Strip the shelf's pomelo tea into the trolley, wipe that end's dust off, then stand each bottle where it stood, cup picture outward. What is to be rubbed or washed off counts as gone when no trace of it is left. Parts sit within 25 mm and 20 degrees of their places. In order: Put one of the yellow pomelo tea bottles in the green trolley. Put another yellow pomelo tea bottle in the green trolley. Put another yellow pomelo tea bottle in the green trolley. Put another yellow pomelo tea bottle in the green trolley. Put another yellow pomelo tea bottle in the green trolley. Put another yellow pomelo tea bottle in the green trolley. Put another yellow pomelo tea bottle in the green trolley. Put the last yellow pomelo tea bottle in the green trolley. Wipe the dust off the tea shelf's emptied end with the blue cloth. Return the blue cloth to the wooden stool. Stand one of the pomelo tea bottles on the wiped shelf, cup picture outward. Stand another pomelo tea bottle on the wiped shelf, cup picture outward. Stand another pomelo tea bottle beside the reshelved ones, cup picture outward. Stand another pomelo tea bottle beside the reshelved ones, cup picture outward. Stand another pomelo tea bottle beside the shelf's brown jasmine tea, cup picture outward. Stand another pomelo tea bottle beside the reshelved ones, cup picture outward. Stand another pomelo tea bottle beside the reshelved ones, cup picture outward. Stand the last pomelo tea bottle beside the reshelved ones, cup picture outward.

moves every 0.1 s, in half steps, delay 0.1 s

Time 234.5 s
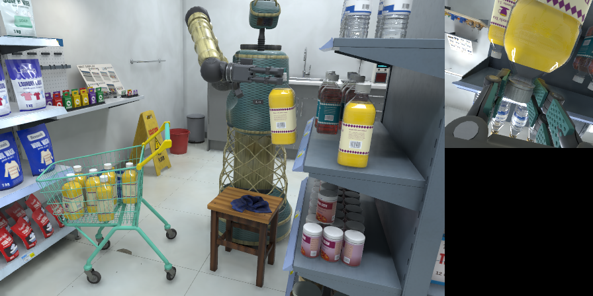C517 R548519513595501468532501595040e471468639

R510494498
R504492502498500496500
hold
R500494500500500496500
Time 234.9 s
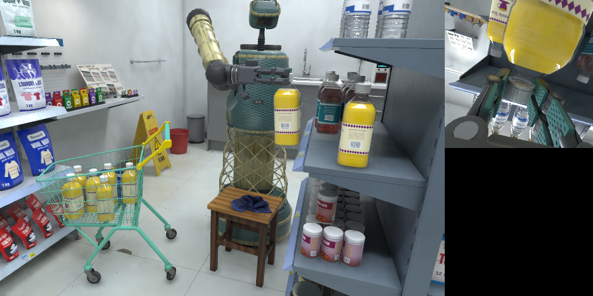C517 R550519512594499467533501594040e471468638

hold
R500494502
hold
hold
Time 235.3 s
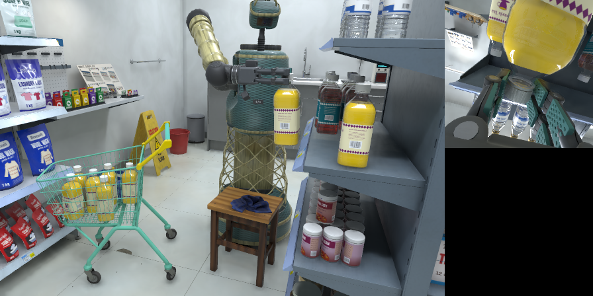C517 R550519512594499467533500594040e471469638

R498492504
hold
hold
hold
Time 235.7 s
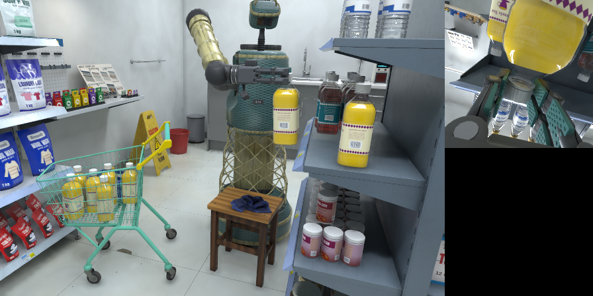C517 R549519512594499467533500594040e471468638

hold
R508494500498500498500
R516496499496500500500
R528498493496500504500
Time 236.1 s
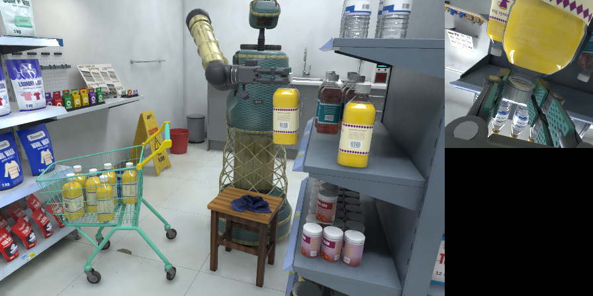C517 R550519512594499467533501594040e472469638

R540498487498500506500
R557496484
R569496480498500502500
R581498475e551522478
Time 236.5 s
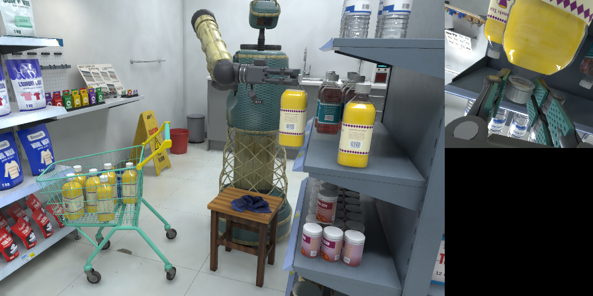C517 R558519509595502468532503595040e479469636

R587498471496500500500e555530474
R591496471e559532474
R591496473e563534476
R589496473e563536480
